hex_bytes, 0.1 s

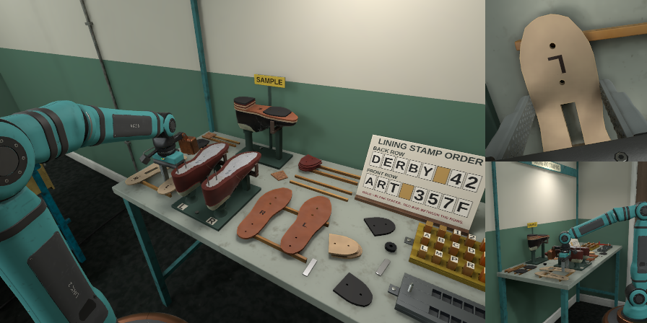R -299 583 848, 0 100 0, -86 0 50, 66. Camera 611, -4 52 85, 100 7 0

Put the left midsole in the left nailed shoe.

8028017148058077E2825
